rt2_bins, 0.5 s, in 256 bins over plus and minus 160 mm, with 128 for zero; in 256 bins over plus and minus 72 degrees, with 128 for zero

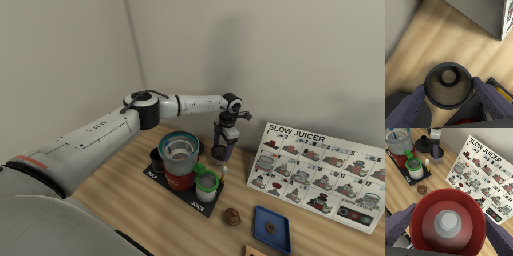R 296 -275 409, 44 36 -82, 64 -77 0, 123. L 588 109 103, 0 1 -100, -72 -69 0, 94. Base. Camera 147 39 586, 70 35 -63, 45 -89 0

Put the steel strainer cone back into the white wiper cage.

0 128 128 128 128 128 128 30 123 129 215 128 128 128 87 128 128 128
